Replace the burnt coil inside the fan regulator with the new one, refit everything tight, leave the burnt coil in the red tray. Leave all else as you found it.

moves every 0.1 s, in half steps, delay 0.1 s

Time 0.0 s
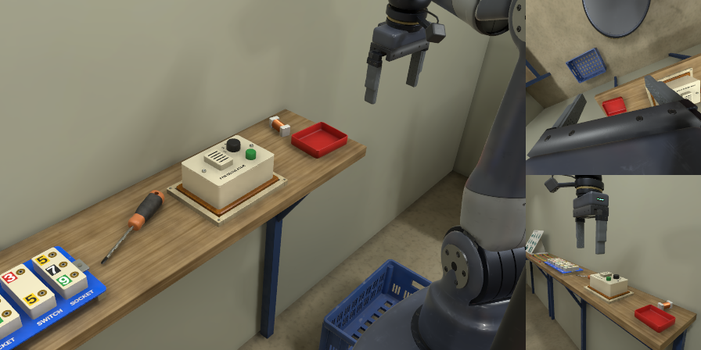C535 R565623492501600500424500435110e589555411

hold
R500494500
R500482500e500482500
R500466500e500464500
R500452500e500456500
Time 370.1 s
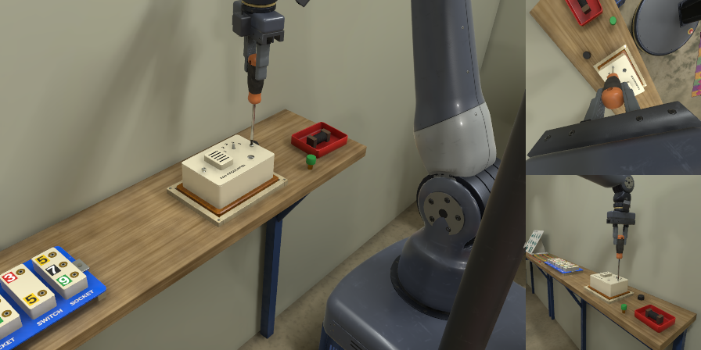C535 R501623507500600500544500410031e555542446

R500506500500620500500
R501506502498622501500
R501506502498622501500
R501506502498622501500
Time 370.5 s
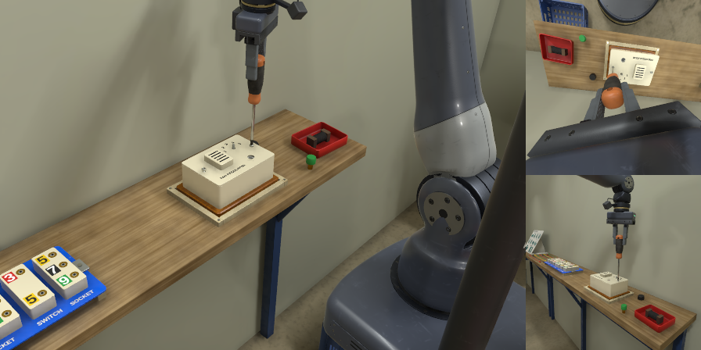C535 R501623507500600500469500405031e555542445

R503506500500620500500
R503506500500620500500
R503506500498622501500
R503506500498622501500
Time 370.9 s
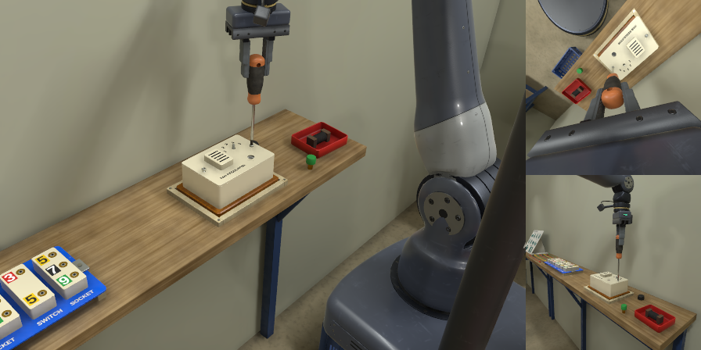C535 R501624507499600500403499474031e555542445

R503506500499622498500
R501506502499620498500
R503506500497622500500
R503506500498624501500
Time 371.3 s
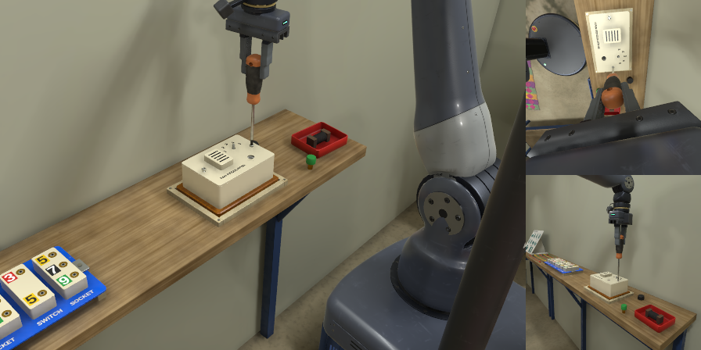C535 R501624508500600500413500549031e555542445

R503506498500620500500
R502506499499620498500
R502506499499612498500
R503506500500572500500
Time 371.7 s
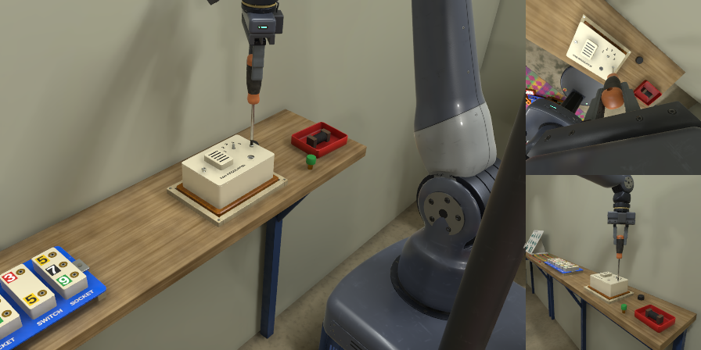C535 R501624508500600500494500600031e555542445

R503506500500528500500
hold
hold
R502496499500502500500
R502490499500494500500
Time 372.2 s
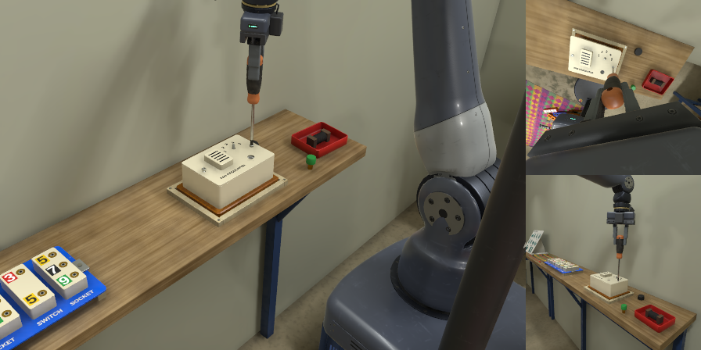C535 R501624508500600500515500599031e555542445

R502488499500452500500
R502494499502406499500
R503498500503386500500
R502498499501382502500
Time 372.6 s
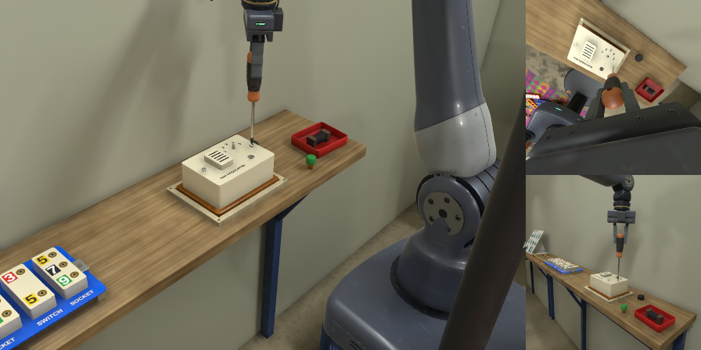C535 R501622508500600500480500598031e555542445

R502498499500384500500
R500498500502382499500
R500498500502382499500
R502498499500380500500
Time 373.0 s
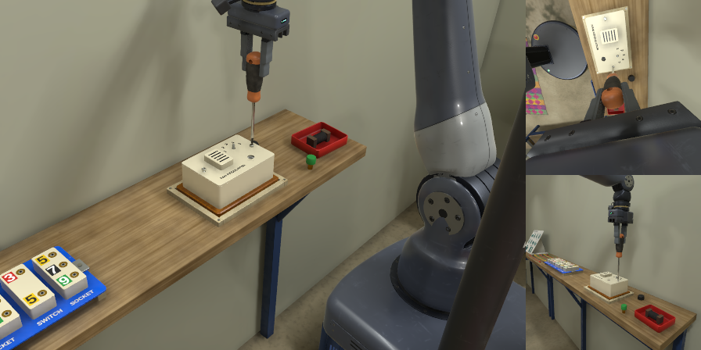C535 R501622508500600500412500548031e555542445

R502498499500380500500
R503498500501382502500
R502500499503382500500
R502500499502380499500
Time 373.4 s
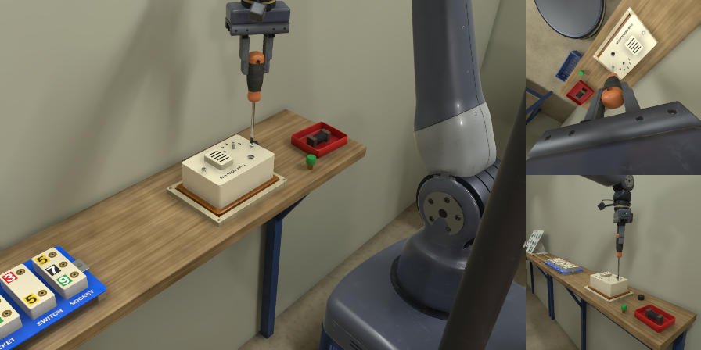C535 R501622507500600500404500472031e555542445

R502498499502380499500
R502498499500382500500
R503498498500382500500
R502498499501380502500
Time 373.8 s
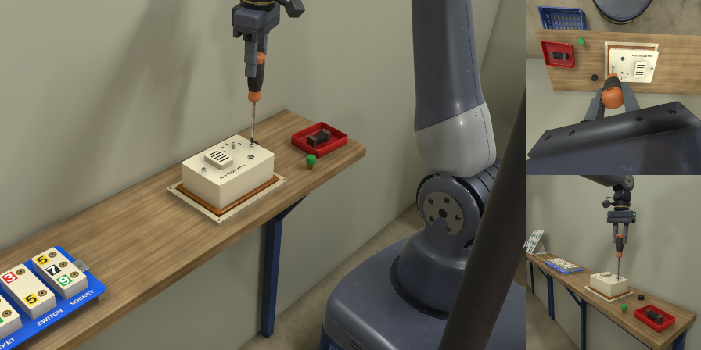C535 R501622507500600500461500408031e555542445

R503498500503382500500
R503498500503380500500
R502498499502380499500
R503498498500382500500
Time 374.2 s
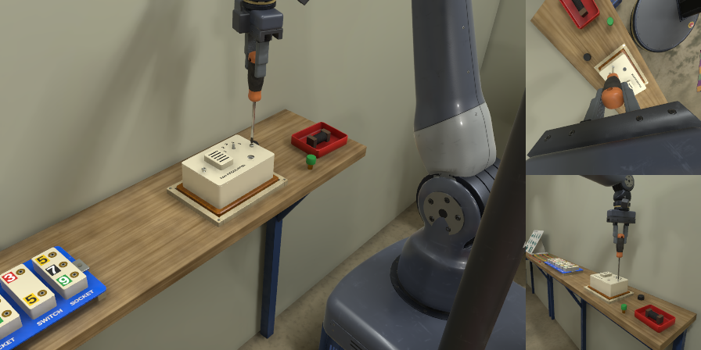C535 R501622507500600500547500412031e555542445

R503500498501380502500
R503500500501390502500
R503506500502430499500
R503514500502476499500
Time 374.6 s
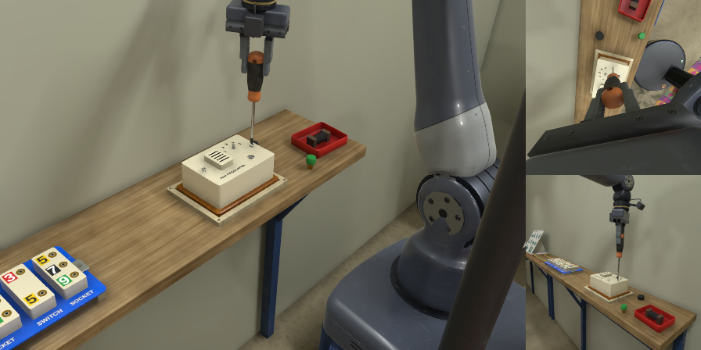C535 R501622507500600500600500490031e555542445

R502512499
hold
hold
R500506500498550501500
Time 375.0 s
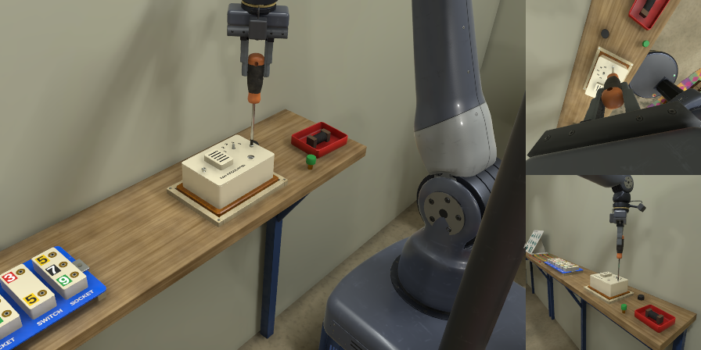C535 R501623507500600500600500501031e555542445

R500506500498600501500
R500506500498620501500
R500506500498620501500
R500506500498620501500
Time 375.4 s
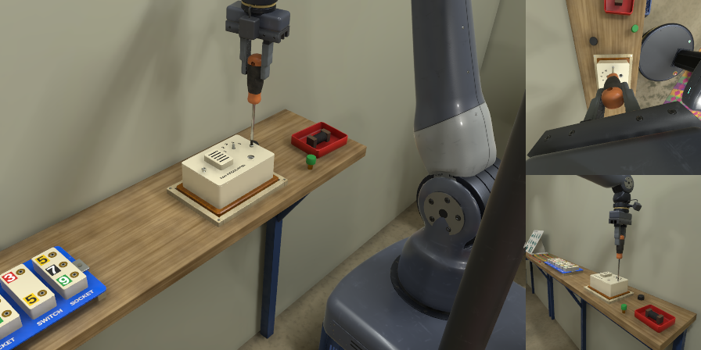C535 R501624507500600500584500446031e555542445

R500506500498620501500
R500506500498622501500
R501506502498622501500
R501506502498622501500
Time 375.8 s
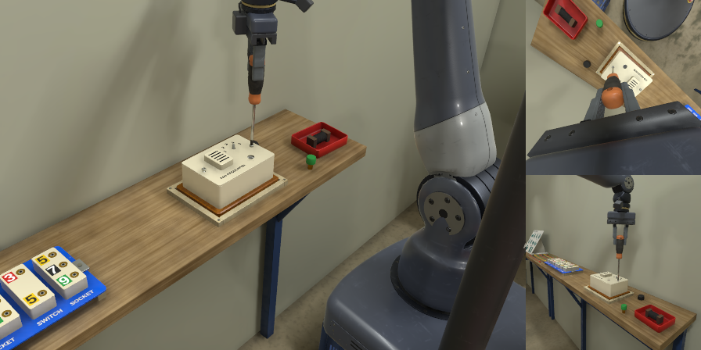C535 R501624507500600500513500401031e555542445

R501506502498616501500
R501506502500592500500
R500498500500478500500
hold
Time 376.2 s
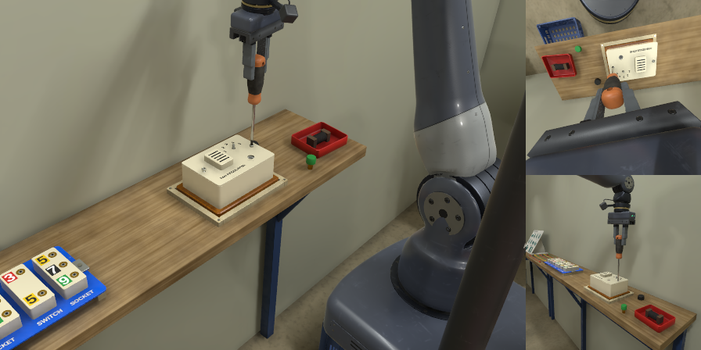C535 R501624507499600500439500421031e555542445

hold
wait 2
R503504500
R503508500500504500500
R503508500500516500500
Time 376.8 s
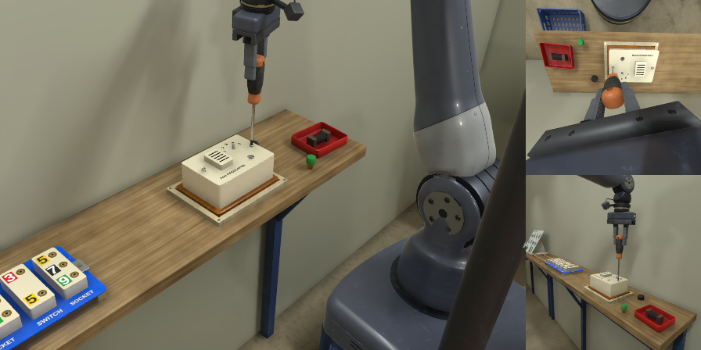C535 R501624507500600500459499409031e555542446

R503508500500528500500
R503508500500532500500
R503508500500532500500
R503508500500534500500
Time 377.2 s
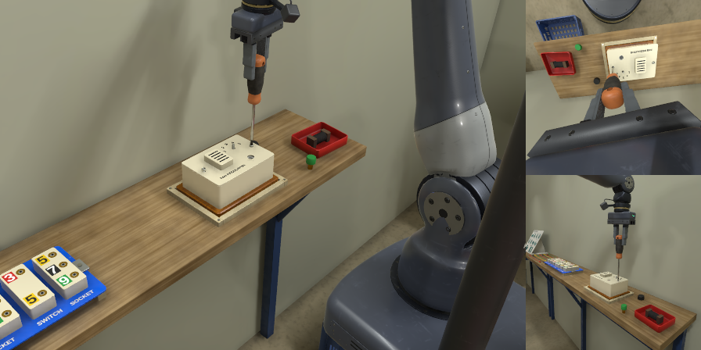C535 R501624507499600500445499417031e555542446

R503508500500534500500
R501508502500526500500
R501508502500520500500
R503508500500516500500
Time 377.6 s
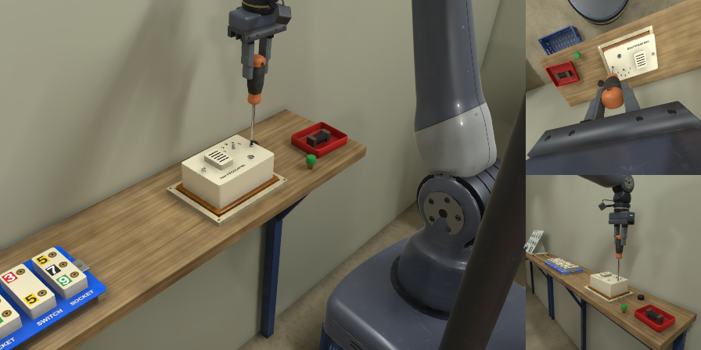C535 R501624507499600500430499429031e555542445

R503508500502514499500
R503508500502516499500
R501508502500516500500
R501500502500496500500
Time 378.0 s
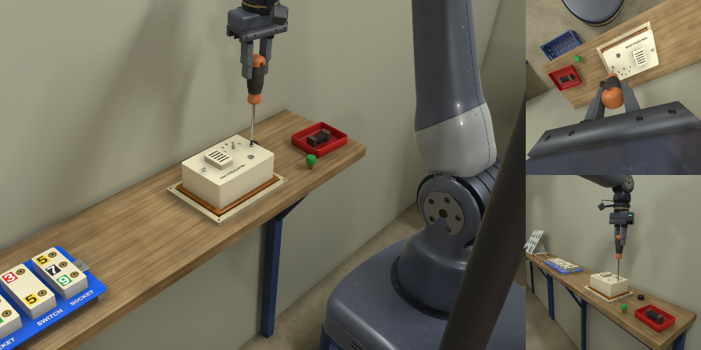C535 R501624507499600500424499435031e555542445

hold
R502500499
hold
hold
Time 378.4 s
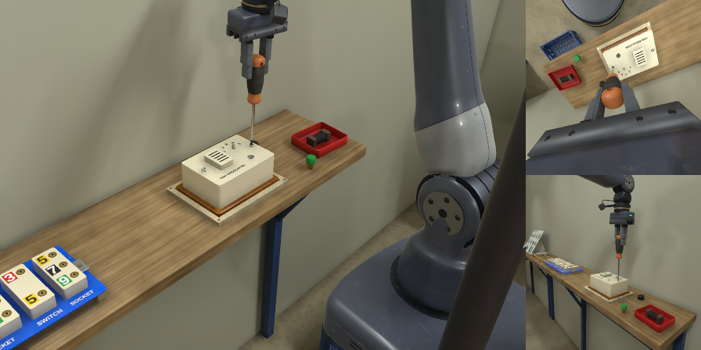C535 R501624508499600500425499434031e555542445

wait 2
R503496500
R503492500
R503484500
R502482499
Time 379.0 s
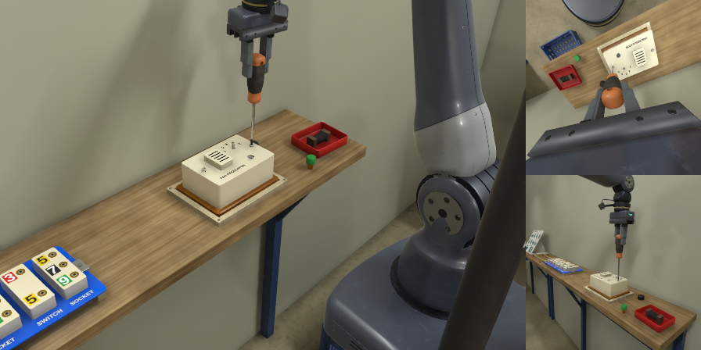C535 R501623508499600500425499434031e555542445

R502488499
hold
hold
R502480499
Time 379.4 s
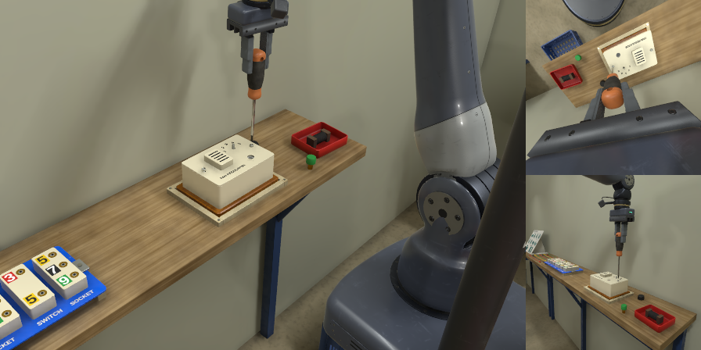C535 R501621508499600500425499434031e555542445

R500464497500494500500
R495464491502476499500
R488474484502454499500
R480484475500428500500
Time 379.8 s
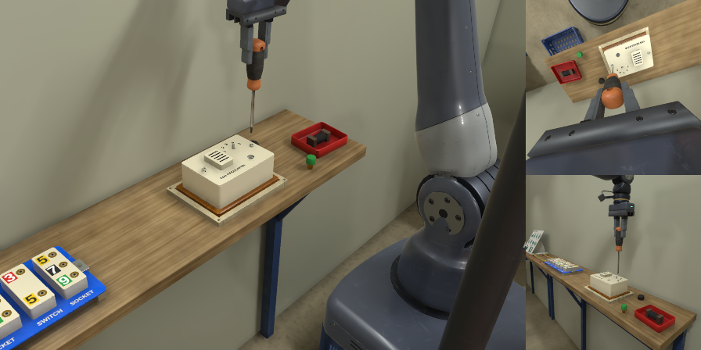C535 R501616507499600500430500429031e556541444

R475494469500408500500
R473498465500398500500
R472500464500392500500
R472500464501390502500
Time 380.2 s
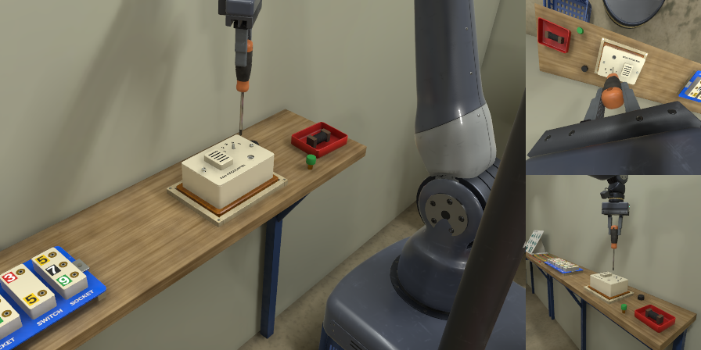C535 R495614501500600500486500401031e554541442

R472500464501392502500
R472498464500392500500
R472498464502392499500
R470500465501392502500
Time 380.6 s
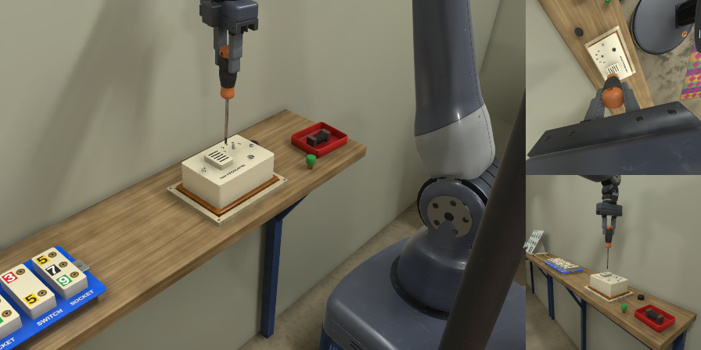C535 R488614492500600499570499429031e552541439

R472500464501392502500
R475500469501400502500
R479498473500414500500
R484498480500436500500
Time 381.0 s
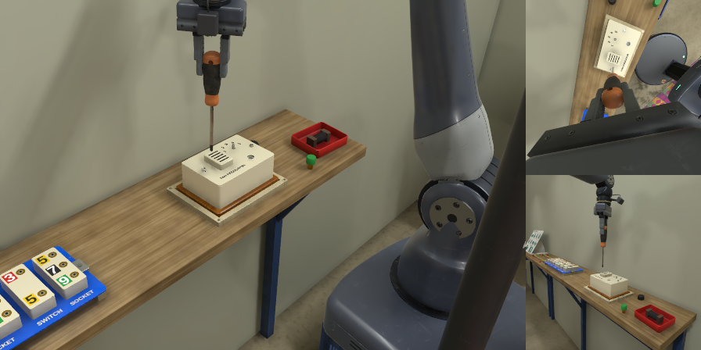C535 R481614485500600500600500497031e550541437

R489498486500458500500
R495498491500474500500
R499498496500486500500
R502498499501494502500
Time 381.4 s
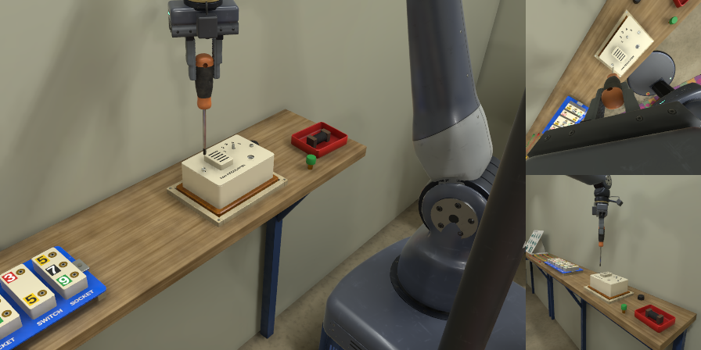C535 R479614482501600500597499525031e549542437

hold
R502498499500500500500
hold
hold
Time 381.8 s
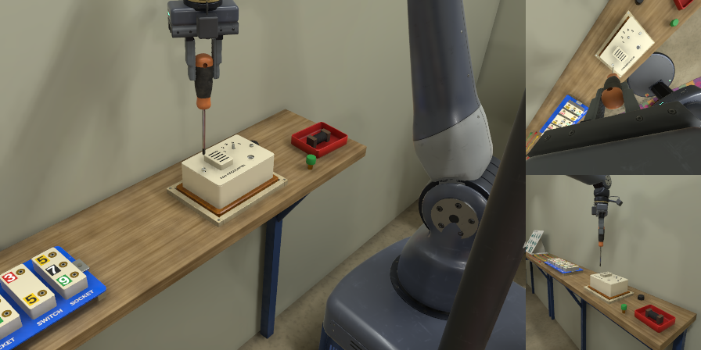C535 R479614482500600500596500528031e549541436

hold
hold
R503512500
R506526501501498502500
R506530501
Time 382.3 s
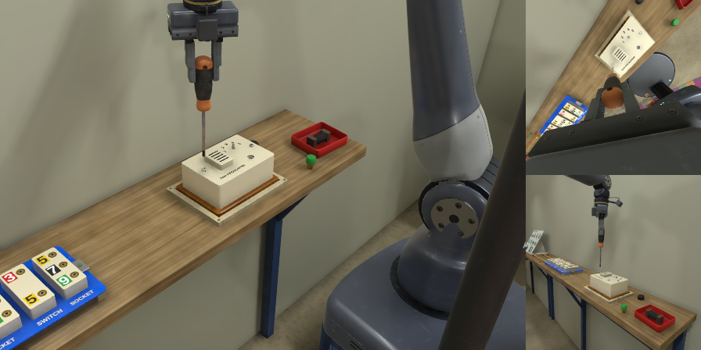C535 R479616482500600500596500528031e549542437

R503524500
R500520500
R502514499
R503514500
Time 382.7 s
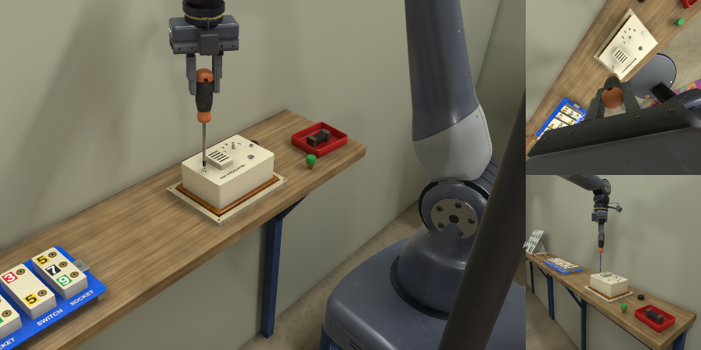C535 R479621482500600501596500529031e548542437

R503514500498508501500
R503510500497550500500
R502508499497594500500
R502508499499616498500
